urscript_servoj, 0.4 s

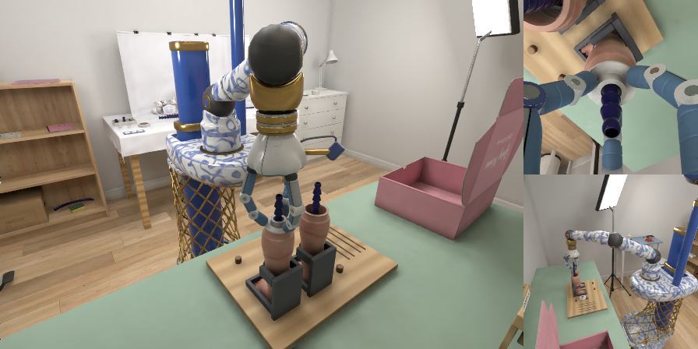R joints -9 60 -65 61 54 85 22, 621 -186 211, 3 2 -100, 41 -91 -1, 32, tips 0 -23 147, 24 10 147, -19 13 146. Torso joints 531. Base. Camera 930 -438 468, -74 53 -41, 58 82 0
servoj([-0.1519, 1.0445, -1.1280, 1.0685, 0.9354, 1.4821, 0.3816])
rq_move(198)
set_thumb([0.000, -0.023, 0.147])
set_index([0.024, 0.010, 0.147])
set_middle([-0.019, 0.013, 0.146])
set_torso([0.531])
set_base([0.000, 0.000, 0.0000])

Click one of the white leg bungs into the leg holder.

servoj([-0.1513, 1.0386, -1.1291, 1.0670, 0.9321, 1.4863, 0.3830])
rq_move(187)
set_thumb([0.000, -0.029, 0.147])
set_index([0.025, 0.014, 0.147])
set_middle([-0.025, 0.014, 0.147])
set_torso([0.532])
set_base([0.000, 0.000, 0.0003])
